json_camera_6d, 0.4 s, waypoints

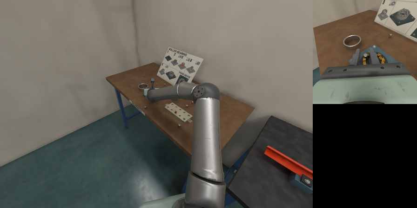R -43 -121 956, -10 -30 95, 99 -6 8, 28. Base. Head -10 40. Camera 591, 0 -76 -64
{"arm": {"position": [-0.043, -0.121, 0.956], "rotation": [-0.036, -0.950, -0.309, 0.995, -0.063, 0.079], "gripper": 0.028}, "base": [0.000, 0.000, 0.000], "head": [-0.176, 0.700]}

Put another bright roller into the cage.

{"arm": {"position": [-0.067, -0.026, 0.836], "rotation": [-0.052, -0.990, -0.131, 0.995, -0.062, 0.075], "gripper": 0.028}, "base": [0.000, 0.000, 0.000], "head": [-0.177, 0.700]}
